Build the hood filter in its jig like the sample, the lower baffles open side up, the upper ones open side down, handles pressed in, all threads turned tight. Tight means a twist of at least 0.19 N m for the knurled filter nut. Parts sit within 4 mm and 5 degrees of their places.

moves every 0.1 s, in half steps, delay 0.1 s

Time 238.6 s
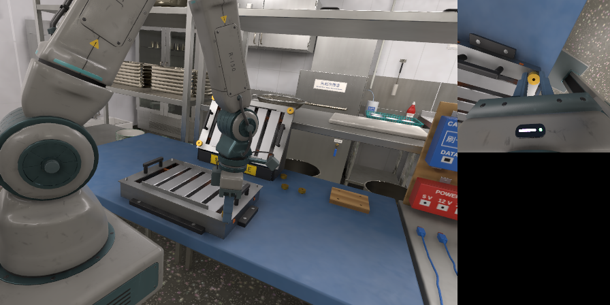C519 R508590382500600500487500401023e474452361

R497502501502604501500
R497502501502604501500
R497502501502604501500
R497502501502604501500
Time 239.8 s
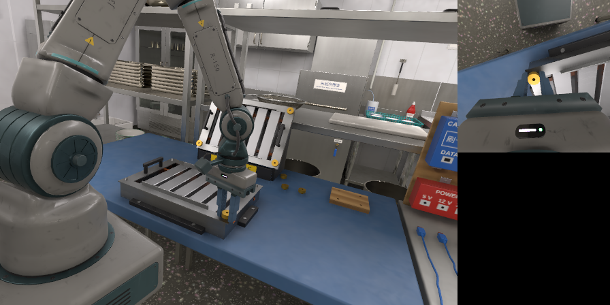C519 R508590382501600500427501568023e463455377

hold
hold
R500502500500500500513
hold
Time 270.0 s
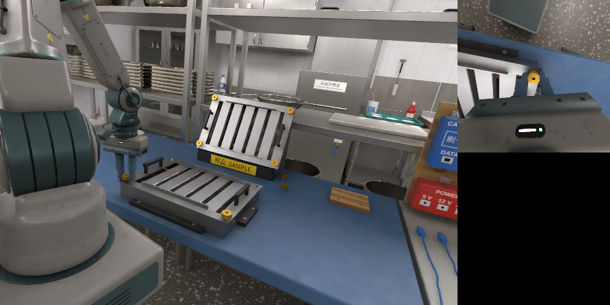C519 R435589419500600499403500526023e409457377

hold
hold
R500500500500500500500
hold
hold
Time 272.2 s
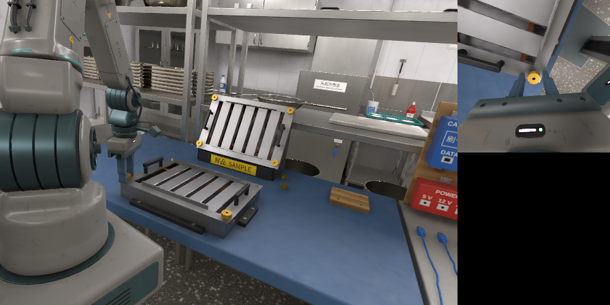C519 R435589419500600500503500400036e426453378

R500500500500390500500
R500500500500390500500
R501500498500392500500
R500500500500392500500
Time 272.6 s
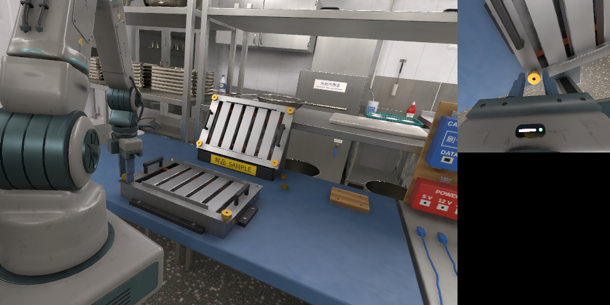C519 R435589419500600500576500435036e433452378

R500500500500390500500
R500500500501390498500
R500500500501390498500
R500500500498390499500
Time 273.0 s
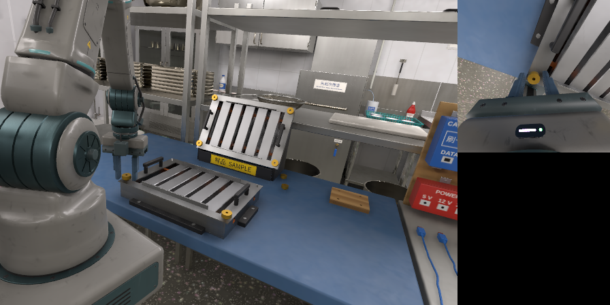C519 R435589419500600500599500512036e440452378

R500500500498390499500
R500500500500390500500
R501500498500390500500
R501500498500392500500
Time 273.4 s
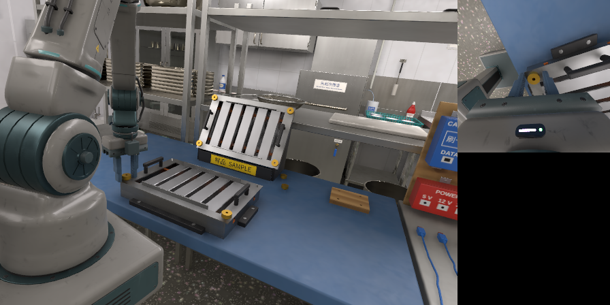C519 R435589419500600500558501582036e447453379

R500500500500392500500
R500500500500390500500
R500500500501390498500
R500500500501390498500
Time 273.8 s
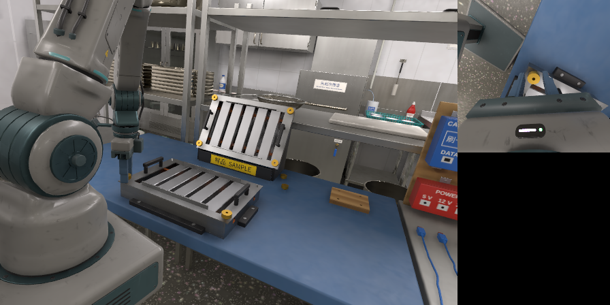C519 R435589419500600499479501598036e455454380

R500500500500390500500
R500500500500390500500
R500500500500390500500e536512503
R501500498500390500500
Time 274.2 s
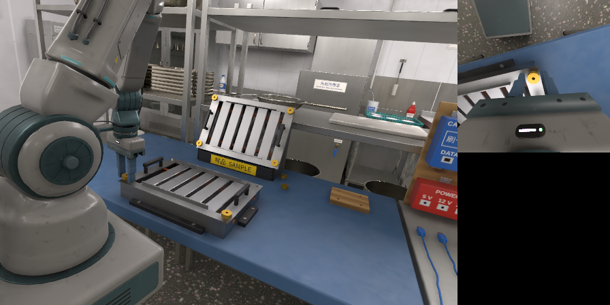C519 R435589419500600499413501550036e463456380

R500500500500390500500
R501500498500392500500
R500500500500408500500
R500500500500450500500
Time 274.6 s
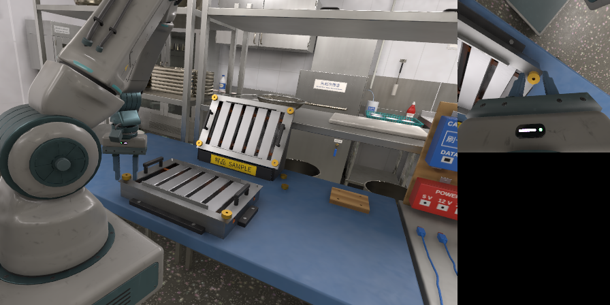C519 R435589419500600499404500472036e472460381

R500500500500486500500
hold
R500500500500500500464
hold
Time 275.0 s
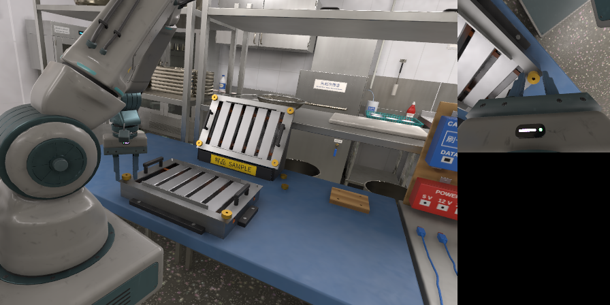C519 R435589419500600499409500459036e475461381

hold
hold
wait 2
R500500500500544500500
R500500500500588500500
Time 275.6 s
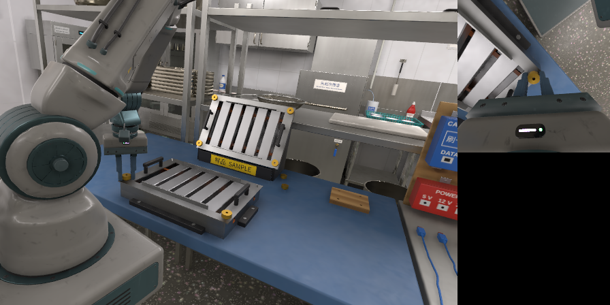C519 R435589419500600499407500462023e475461381

R500500500500604500500
R500500500500604500500
R500500500500604500500
R500500500500604500500
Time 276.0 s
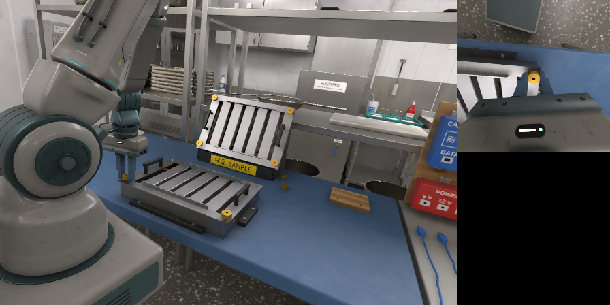C519 R435589419500600499407501538023e466458381

R500500500500602500500
R500500500502602501500
R500500500502604501500
R500500500501604503500
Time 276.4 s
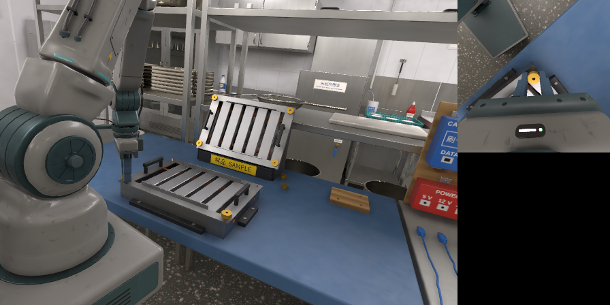C519 R435589419500600499460501592023e458455380

R500500500499604502500
R500500500500604500500
R500500500500604500500
R500500500500604500500
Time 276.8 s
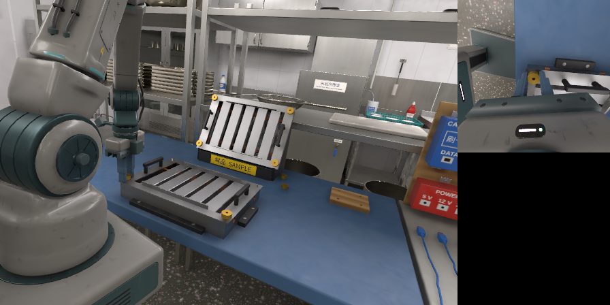C519 R435589419500600500537501593023e451453379

R500500500500602500500
R500500500500602500500
R500500500500604500500
R500500500502604501500
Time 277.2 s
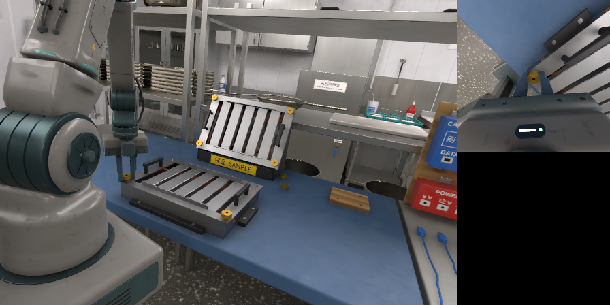C519 R435589419500600500592500540023e444452379

R500500500501604503500
R500500500499604502500
R500500500500604500500
R500500500500602500500
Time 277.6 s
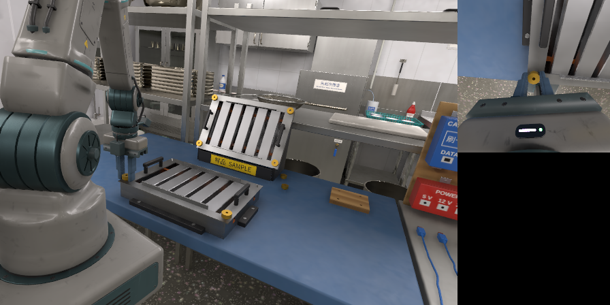C519 R435589419500600500593500463023e438452378

R500500500502602501500
R500500500502604501500
R500500500501604503500
R500500500501604503500
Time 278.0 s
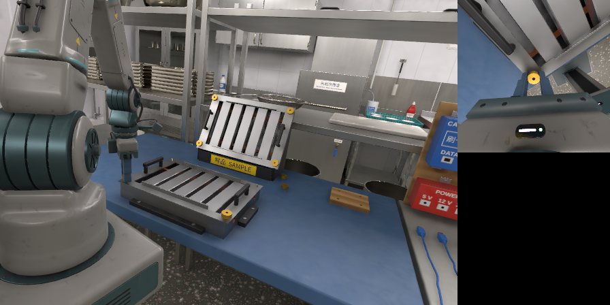C519 R435589419501600500540500408023e431452378

R500500500500604500500
R500502500500602500500
R500500500500594500500
R500500500500586500500
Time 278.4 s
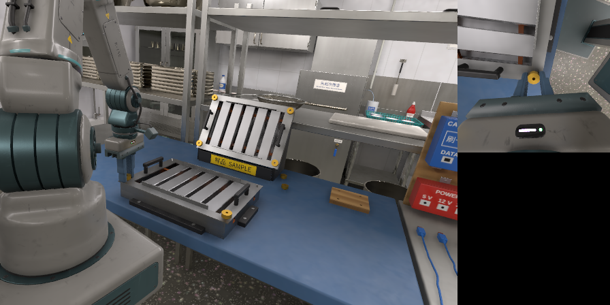C519 R435589419500600499464500407023e425453378

R500500500500584500500
R500500500500578500500
R500500500500548500500
R500500500500518500500
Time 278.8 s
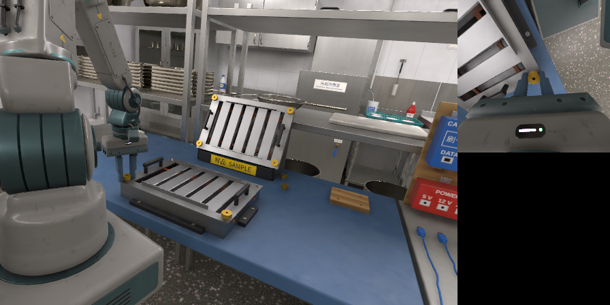C519 R435589419500600499420500441023e419454378

hold
hold
R501500498500502500512
hold
hold
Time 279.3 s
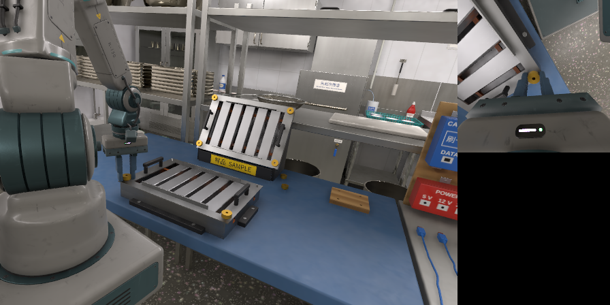C519 R435589419500600499418500443025e419454378

hold
hold
hold
R500478500
R503452502e498478457
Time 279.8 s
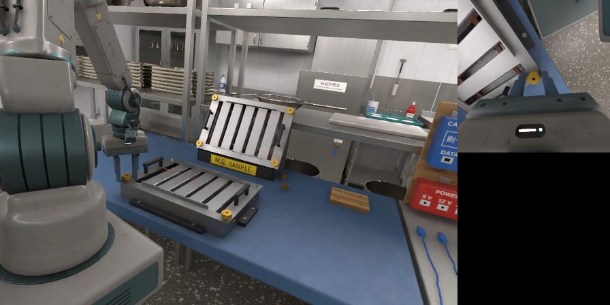C519 R435589419500600499417500444035e419454378

R516428505502492501500
R534424509500480500500
R567450516500462500500
R593484527501446498506
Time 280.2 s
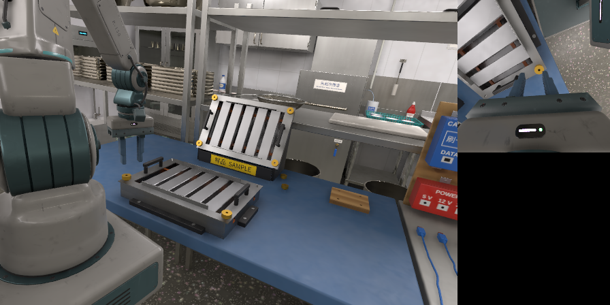C519 R440574420500600500424500435035e422449367

R604504532499440497500
R605508530498438499500
R605508527500438500500
R604508529501438498500
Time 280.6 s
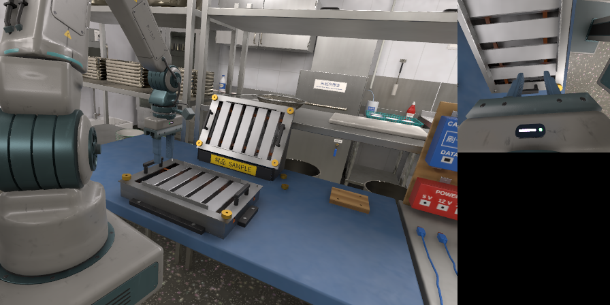C519 R462575427500600499460500408041e432450374

R604508529501438498500
R602506528500438500500
R604506529500438500500
R604506529501438498500
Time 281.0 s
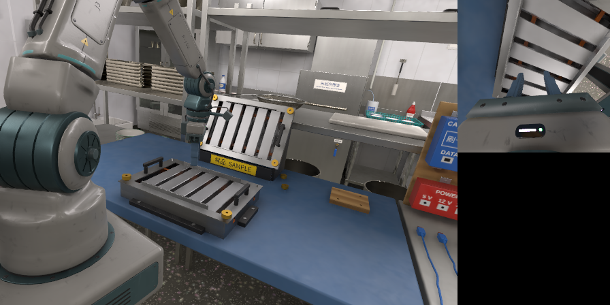C519 R485576433500600500505500400041e444455383

R602508528499438497500
R604508529499440497500
R604506529500440500500
R602506528500438500500
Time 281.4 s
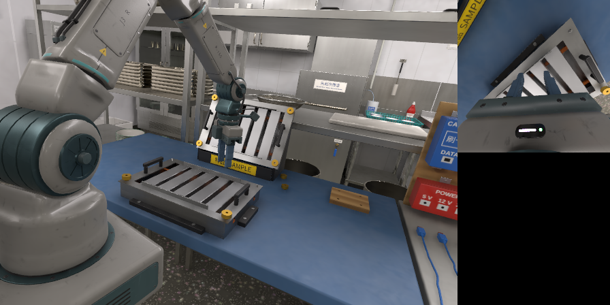C519 R507578440500600500549500413041e459462390

R602506528500438500500
R604508529501438498500
R604508529501438498500
R602506528501440498500
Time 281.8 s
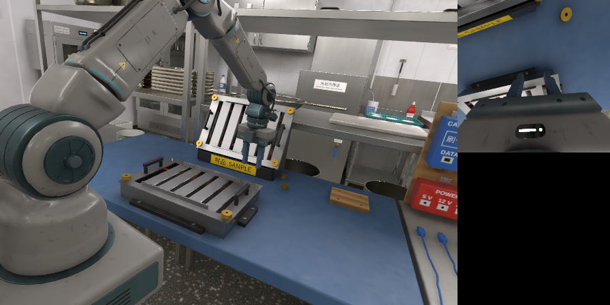C519 R530580446500600500583500445041e476471394

R602506528500440500500
R599508529500442500500
R588508524501448498500
R569504520501458498500
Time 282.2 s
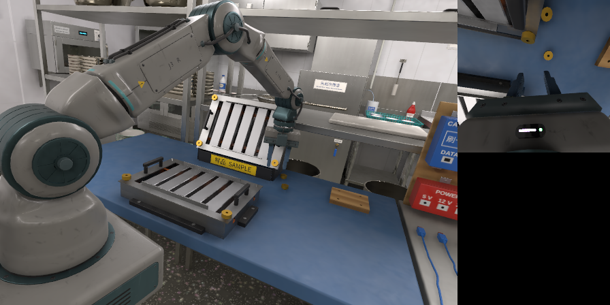C519 R552581452499600500599501486041e492486396

R547500514501470498500
R532502509501482498500
hold
R503500502500498500500
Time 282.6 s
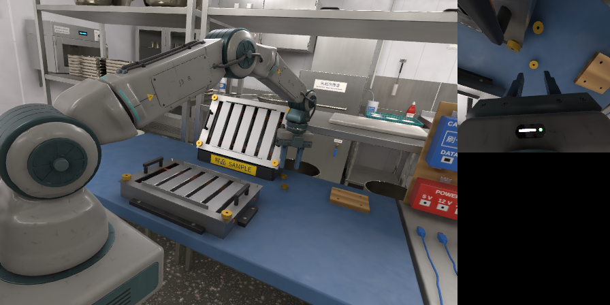C519 R561582455500600500600500506041e500497396

hold
hold
hold
hold
R498516499
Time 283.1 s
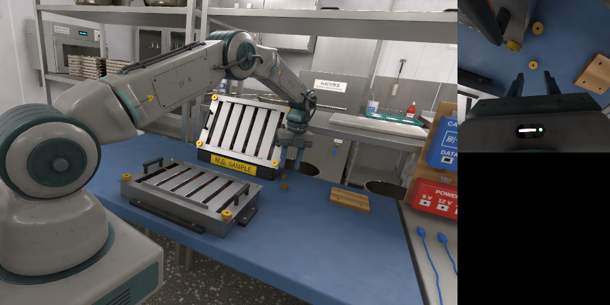C519 R561582455500600500600500506041e501497397

R498536499
R498556499
R498564499
R498562499
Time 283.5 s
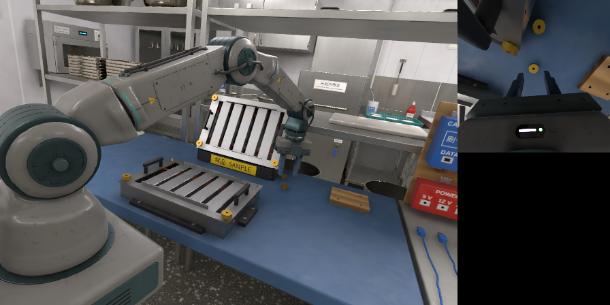C519 R561591455500600500600500506041e501500397

R498552499
R500534500
R500520500
R502508501
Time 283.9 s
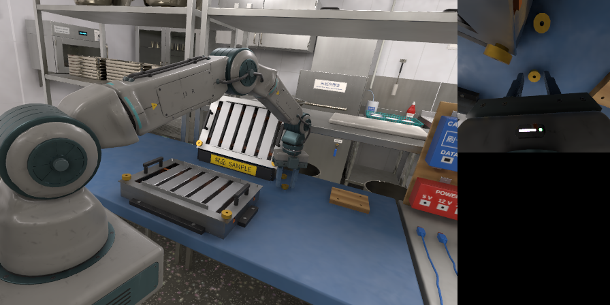C519 R561600455500600500600500506041e503505399

hold
hold
R499500497500500500460
R498500499500500500460
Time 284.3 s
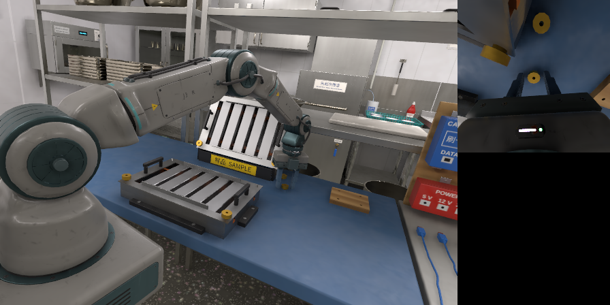C519 R561601455500600500600500506041e503506399

R500500500500500500460
hold
hold
hold
R500476500
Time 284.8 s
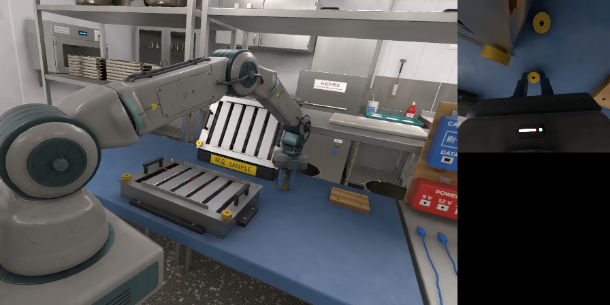C519 R561601455500600500600500506023e503506399

R500448500e485470498
R498418499
R488404500500492500500
R461416503498470499500
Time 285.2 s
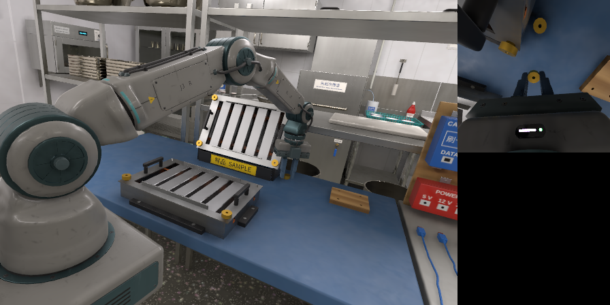C519 R560588455500600500600500507023e501501398

R427440506498444499500
R403472507500426500500
R394494507500418500500
R391504508500416500500
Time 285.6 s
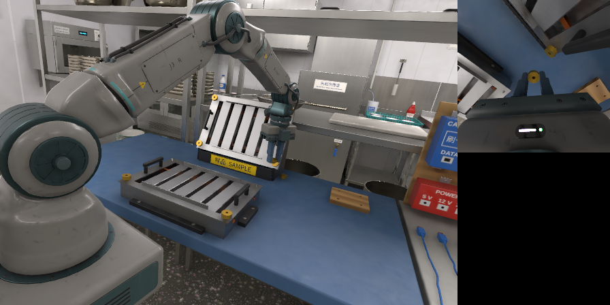C519 R544578456500600500587500549023e493485395

R390504509500416500500
R391504508500416500500
R392504506498416499500
R391504508498416499500
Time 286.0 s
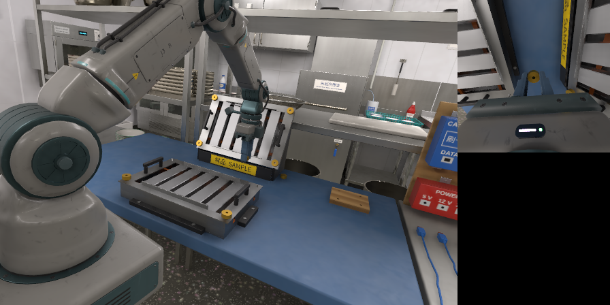C519 R520579457500600501541499591023e485475391

R390504509500416500500
R391506508499416502500
R392504506499416502500
R392504506500416500500
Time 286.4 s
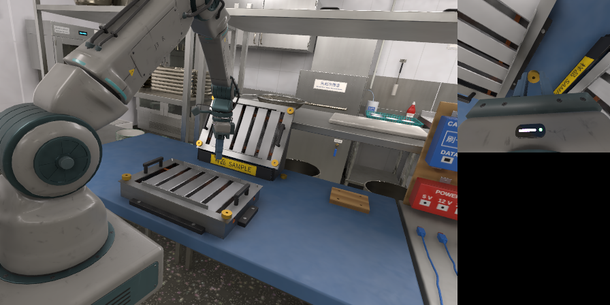C519 R496580459500600500478500597023e480470390

R391504508500416500500
R391504508500416500500
R394506507500418500500
R406504505500428500500
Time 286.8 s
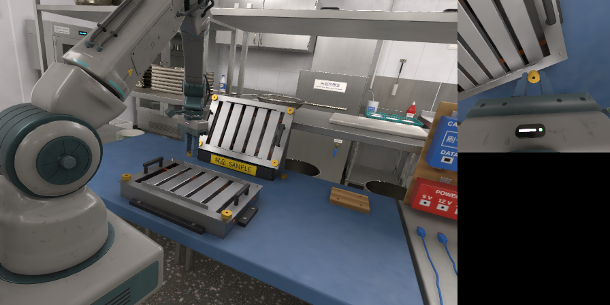C519 R473581460500600500424500565023e475468390

R424504504500442500500
R447502503500460500500
R468500502500474500500
R486500501
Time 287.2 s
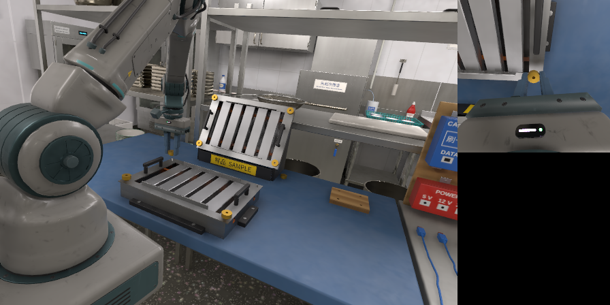C519 R458582461500600500405500530023e472468393

R496500500499498502500
hold
hold
hold
